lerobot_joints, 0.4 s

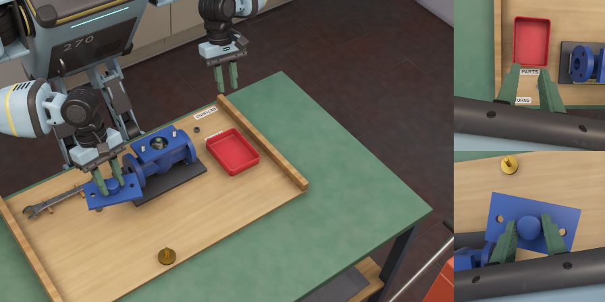R joints 125 42 -85 96 -102 81 46, 618 -214 177, 41 6 -91, 14 -99 0, 33. L joints 134 45 -86 115 -94 88 61, 515 179 216, 38 -5 -92, -16 -99 -1, 26. Torso joints 392. Base. Camera 1468 -558 1341, -52 41 -75, 57 82 5
{"right_j1.pos": 124.8, "right_j2.pos": 42.5, "right_j3.pos": -85.4, "right_j4.pos": 96.0, "right_j5.pos": -101.7, "right_j6.pos": 81.4, "right_j7.pos": 46.2, "right_grip.pos": 30, "left_j1.pos": 133.6, "left_j2.pos": 45.4, "left_j3.pos": -86.3, "left_j4.pos": 115.1, "left_j5.pos": -93.6, "left_j6.pos": 88.1, "left_j7.pos": 60.6, "left_grip.pos": 24, "t1.pos": 392.2, "forward.pos": 0.0, "left.pos": 0.0, "turn_left.pos": 0.0}

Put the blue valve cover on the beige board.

{"right_j1.pos": 116.6, "right_j2.pos": 44.6, "right_j3.pos": -88.8, "right_j4.pos": 94.6, "right_j5.pos": -110.3, "right_j6.pos": 74.2, "right_j7.pos": 51.2, "right_grip.pos": 0, "left_j1.pos": 133.4, "left_j2.pos": 45.5, "left_j3.pos": -86.4, "left_j4.pos": 115.2, "left_j5.pos": -93.7, "left_j6.pos": 88.0, "left_j7.pos": 60.7, "left_grip.pos": 24, "t1.pos": 393.5, "forward.pos": 0.0, "left.pos": 0.0, "turn_left.pos": 0.0}
